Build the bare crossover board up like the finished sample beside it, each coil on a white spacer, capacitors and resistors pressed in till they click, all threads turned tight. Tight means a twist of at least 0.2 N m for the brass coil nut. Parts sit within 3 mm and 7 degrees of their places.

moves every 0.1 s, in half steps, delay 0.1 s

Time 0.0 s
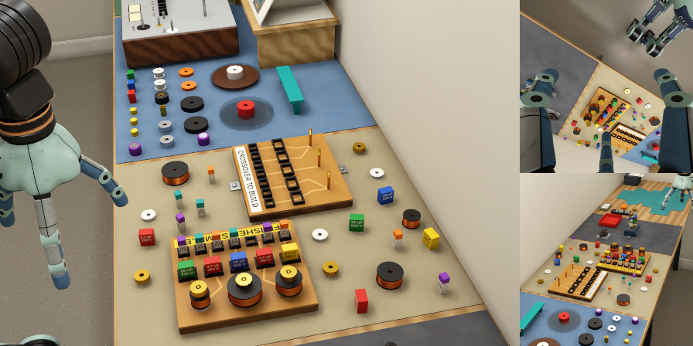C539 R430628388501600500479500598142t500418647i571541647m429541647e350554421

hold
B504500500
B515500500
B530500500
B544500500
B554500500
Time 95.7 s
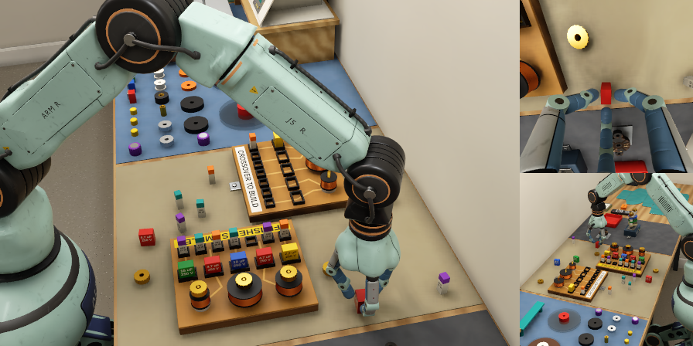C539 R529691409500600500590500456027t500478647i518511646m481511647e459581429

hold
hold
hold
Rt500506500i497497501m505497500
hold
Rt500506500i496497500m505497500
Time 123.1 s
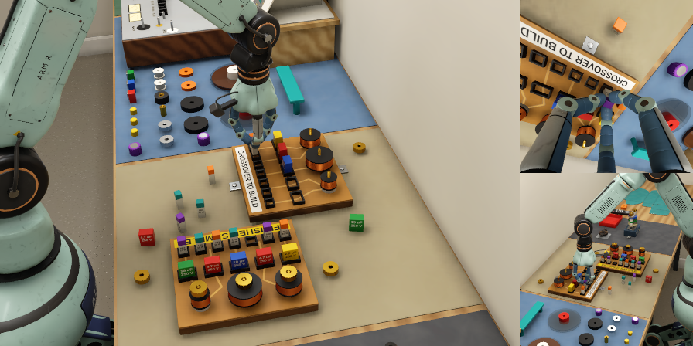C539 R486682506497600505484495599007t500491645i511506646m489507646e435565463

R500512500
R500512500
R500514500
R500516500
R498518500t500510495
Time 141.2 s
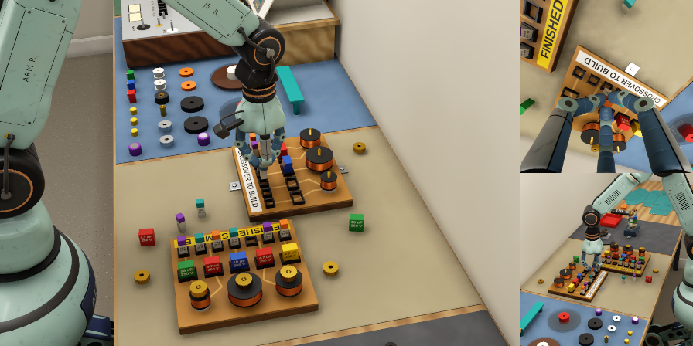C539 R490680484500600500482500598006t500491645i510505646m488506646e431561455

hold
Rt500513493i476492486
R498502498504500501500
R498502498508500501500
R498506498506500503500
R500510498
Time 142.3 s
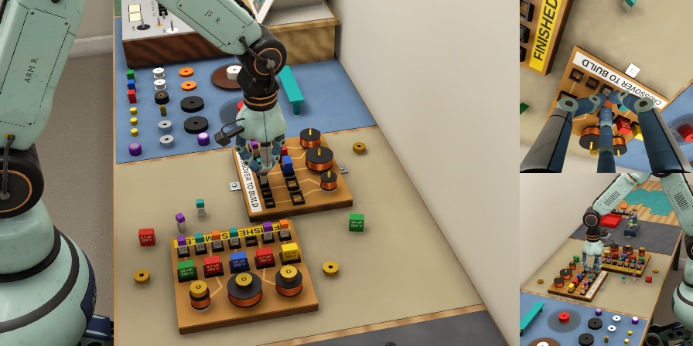C539 R490683484499600504482496598006t500492645i510506646m488507646e433562455

R498514500
R498516500
R498518500
R500520500
R498520500
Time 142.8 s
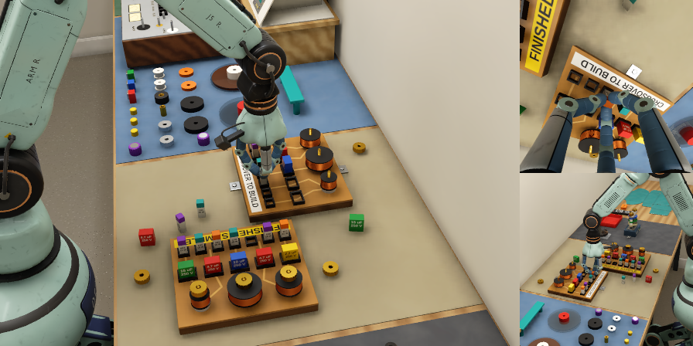C539 R490685484499600504482496598006t500492644i510506646m488507646e434562455

R502500500500500500500t500513493i479488486m521488487
R500500502
hold
hold
hold
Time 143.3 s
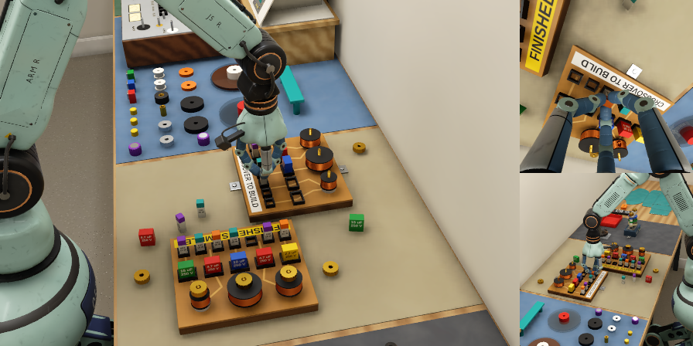C539 R490684484499600504482496598006t500491645i511505646m488506646e434562455

hold
R500500500
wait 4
Rt500508496i487494493m512494493
Rt500501500i499499500m501499500
Rt500498500i502501500m498501500
Rt500496500i503502500m497502500
Rt500493500i505503500m495503500
Rt500492501i505504500m495504500
Ri503503500m498502500
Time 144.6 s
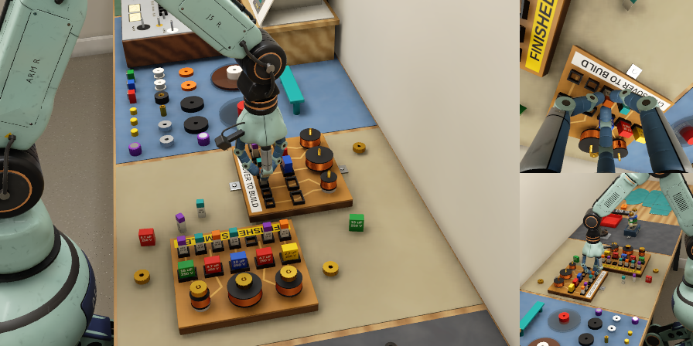C539 R490684484499600504482496598015t500487645i514507646m485508646e434562455

hold
R500496500
R500488500
R496478499
R492468497500504500500
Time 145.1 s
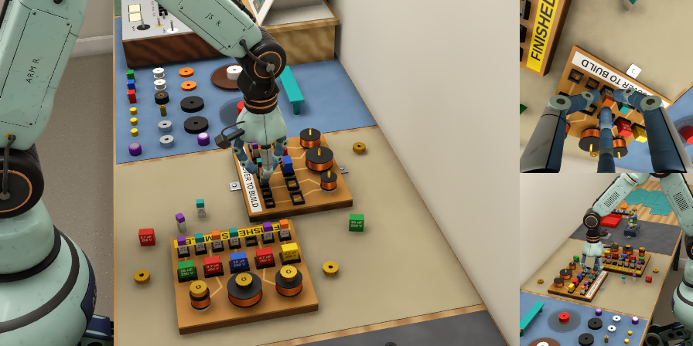C539 R490683484499600504482496598023t500481646i517510646m482510646e433562455

R483468491500520502500
R464480483498548502500
R451492477496570501500
R449498476496578501500
R453500477497582504500
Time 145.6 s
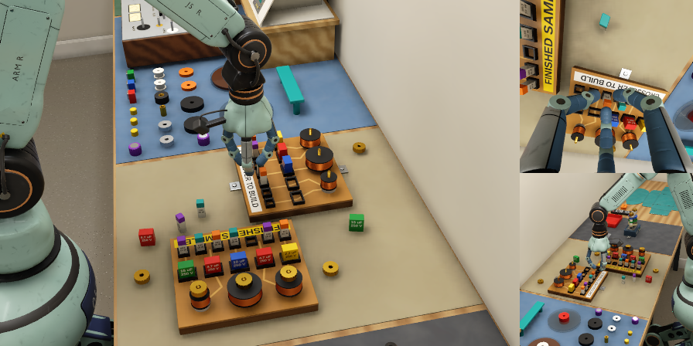C539 R483677481499600503514497599023t500481646i517510646m482510646e425557451

R455500479497582504500
R455500479496582501500
R453498477496584501500
R453500477498582502500
R453502477498584500500
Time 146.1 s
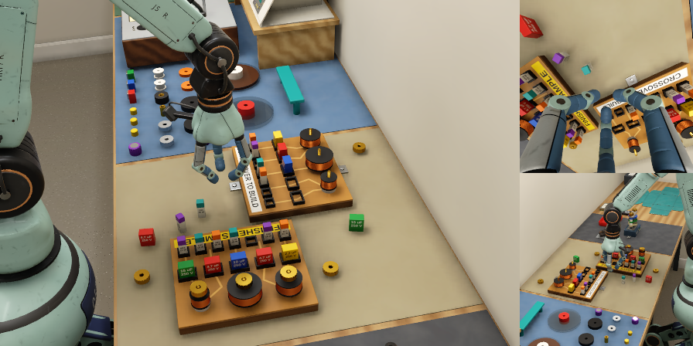C539 R470677475500600501580500560023t500481646i517510646m483510646e415553447

R457506480498572500500
R462510483498552502500
R474514487498530502500
R487516494500514500500
R496514499500504500500
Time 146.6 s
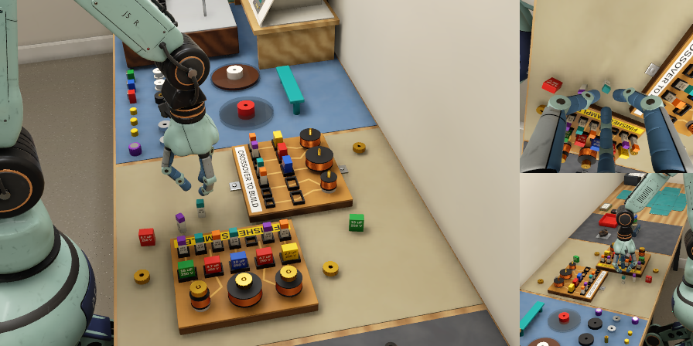C539 R460679469500600500600500508023t500481646i517510646m483510646e409551444

hold
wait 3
R500500500
hold
hold
R500510500
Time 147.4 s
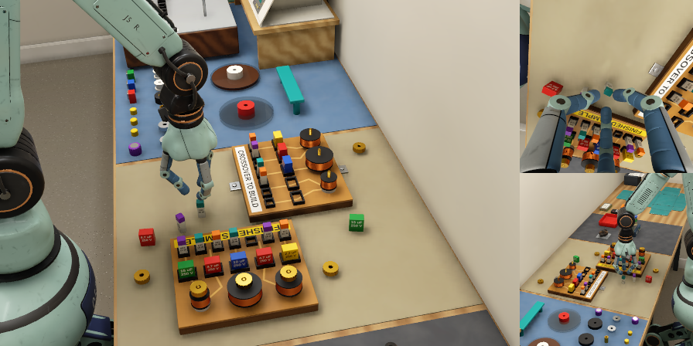C539 R459681469500600500600500506023t500481646i517510646m483510646e410552445

R502520498500498500500
R504528499
R502532500500498500500
R500528500
R500518500
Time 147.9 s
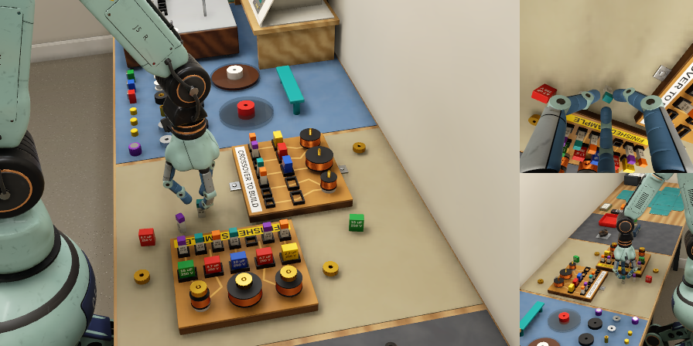C539 R460688469499600500600501508023t500481646i517510646m483510646e415553447

hold
hold
hold
Rt500505500i496498500m504498500
hold
Rt500505500i496498500m504498500
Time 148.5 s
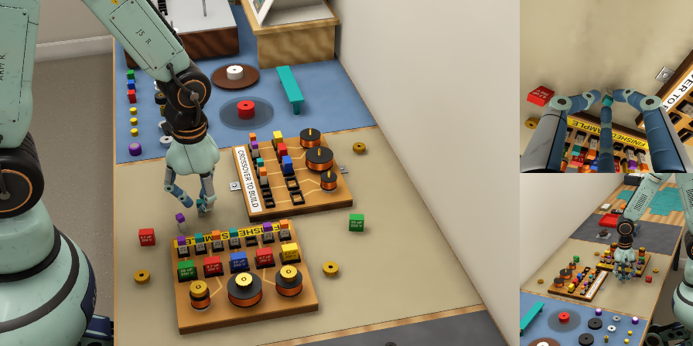C539 R460689469500600500600500508019t500483646i516509647m484509646e417554448

Rt500505500i496498500m504498500
Rt500505500i496498500m504498500
Rt500505500i499500500m500501500
Rt500503498i495497497m505497497
Rt500509495i486492492m514492492
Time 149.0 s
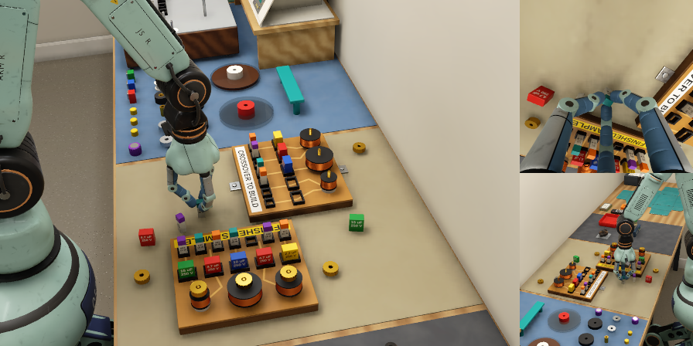C539 R460689469500600500600500508011t500490647i513508647m487508647e417554448

Rt500514491i479488486m521487486
Rt500515491i478488485m522488486
R500496500i479489486
R500488500m521490486
R506476501500490500500
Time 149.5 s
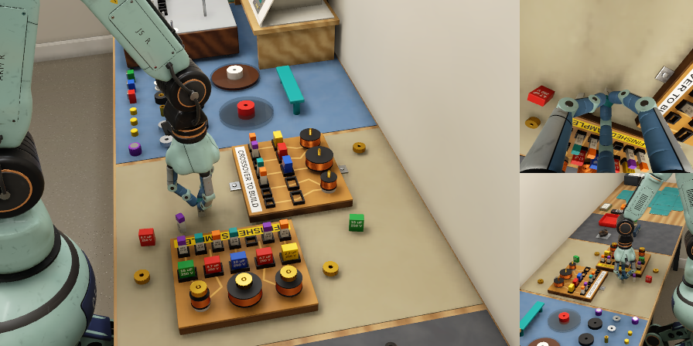C539 R460688469500600500600500508006t500491645i511506646m489506646e417554448

R518466503500474500500
R531464508500452500500
R541472510500430500500
R549484511500416500500
R550492513502412500500
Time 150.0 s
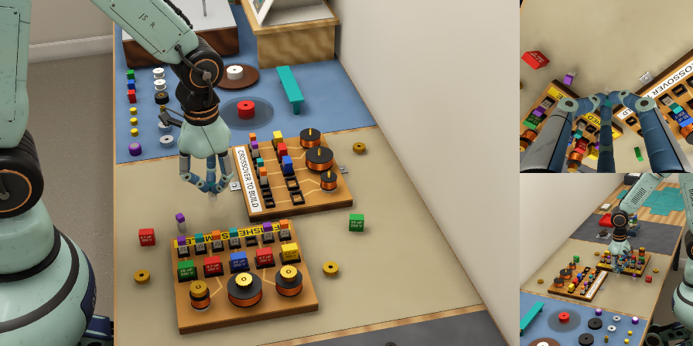C539 R467680471500600500587500549006t500491645i511506646m489506646e414553446

R548496513502412500500
R549498511500412500500i478490486
R551500511500410500500
R551500511500410500500
R549500511500420498500
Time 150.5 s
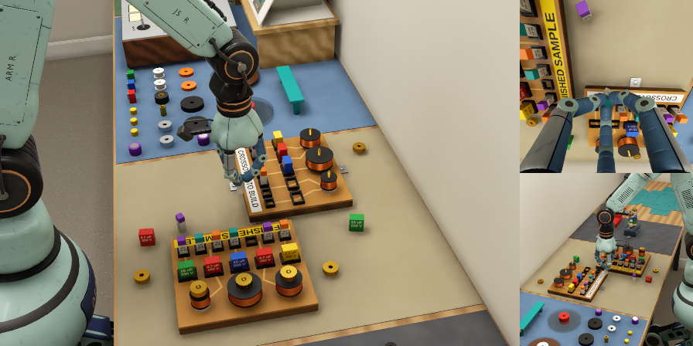C539 R481680474499600500522500598006t500491645i511506646m489506646e423556450

R547500511500438498500
R541500510500460500500
R527502507500482500500
R513502505
R506500501
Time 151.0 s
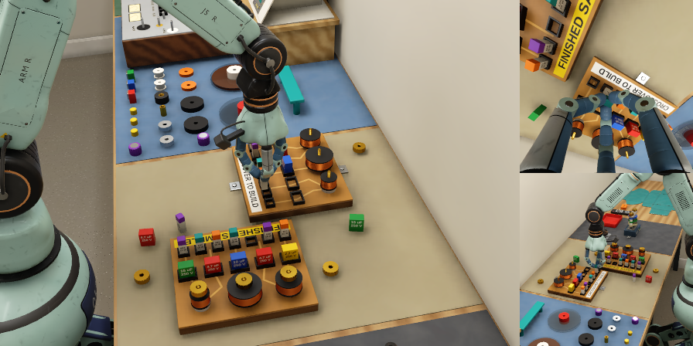C539 R491680477500600500481500598006t500491645i511506646m489506646e430560452

hold
Rt500513492i478491486m522491486
hold
hold
hold
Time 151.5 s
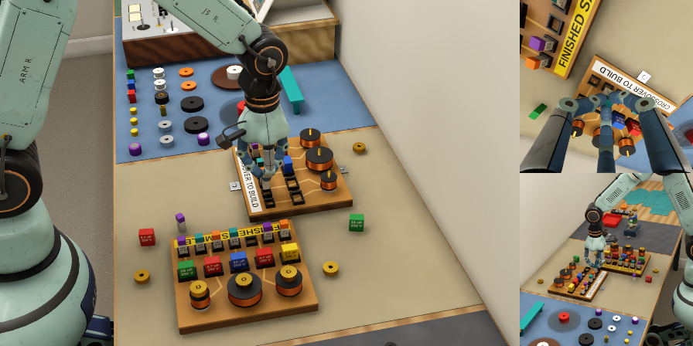C539 R492680477500600500481500598006t500492645i511506646m489506646e431560452

R502500500502502502500
R502504500504504503500
R500508498502502502500
R500510498
R500512500
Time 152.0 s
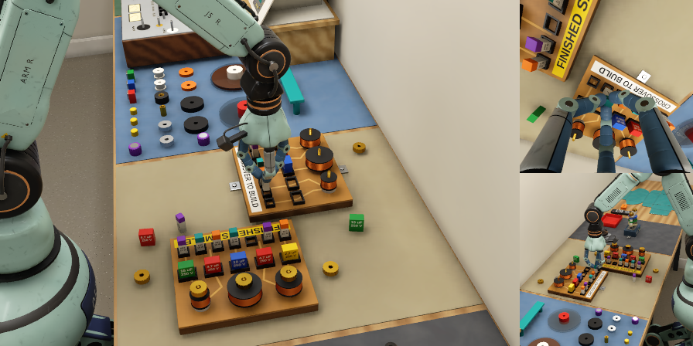C539 R492681476498600501483499598006t500492645i511506646m489506646e432561452

R500512500
R500512500
R500510500t500512493i477491485m522491486
R500512500
R500516500
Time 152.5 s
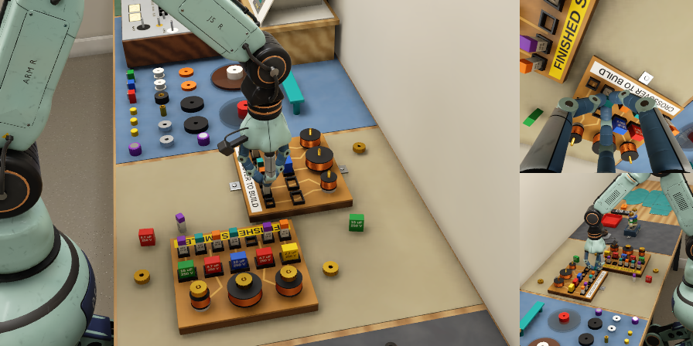C539 R492683477499600501483499598006t500492645i511506646m489506646e434562453

R500518500
R498518500i478492486
R498518500
R500522500
R502500500500500500500t500513492i480488487m520489487
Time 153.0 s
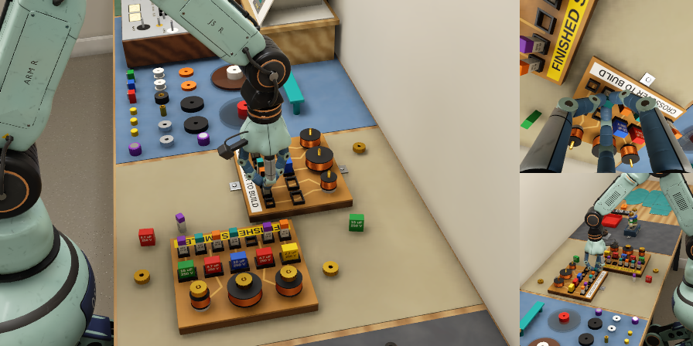C539 R492685476499600501483499598006t500492644i511506645m489506645e435562453

R500500502
R500504502
hold
hold
hold
R500500500
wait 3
Rt500513493i480490488m519490488
Rt500506497i490495495m510495495
Rt500499500i500499500m500500501
Rt500498500i502501500m498501500
Rt500496500i503502500m497502500
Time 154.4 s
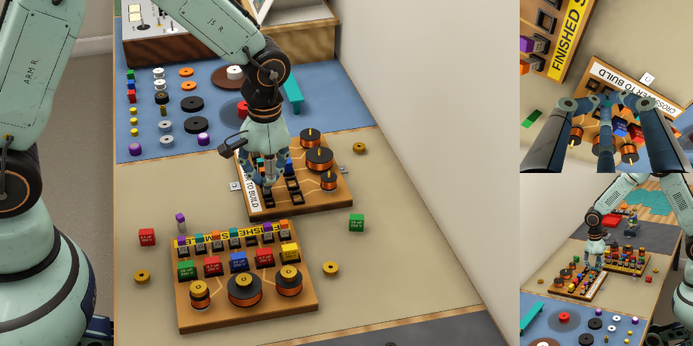C539 R492684476499600501483499598008t500490645i512506646m488506646e434562453

Rt500488501i509506500m491506500
Rt500487501i509507500m490507500
Rt500491501i506504501m494504501
hold
R500494500
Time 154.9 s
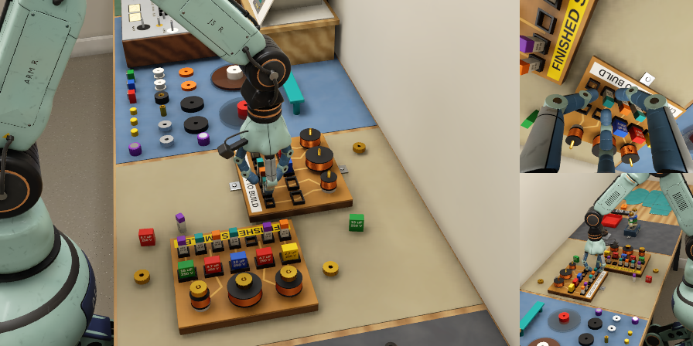C539 R492685476499600501483499598032t500477646i521512646m479512646e434562453

R500484500t500499500
R505468505
R516454513
R539458532500494500500
R564476550500488500500
